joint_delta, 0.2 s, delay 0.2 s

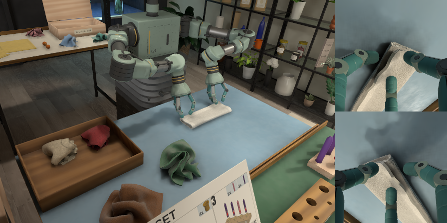R joints 90 31 -101 128 -152 103 129, 458 -102 38, 39 0 -92, -46 87 -19, 40, tips 0 -28 147, 24 14 147, -24 14 146. L joints 89 35 -100 129 -153 103 125, 458 129 38, 39 1 -92, 46 86 20, 40, tips 0 28 147, 25 -14 147, -25 -14 146. Torso joints 285. Base. Camera 1205 -825 712, -65 54 -54, 61 79 6

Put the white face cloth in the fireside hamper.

R499504530476594500457502i501501500m500501500 L501505529479593500460502t500501500i500500500m500499501 B500500500
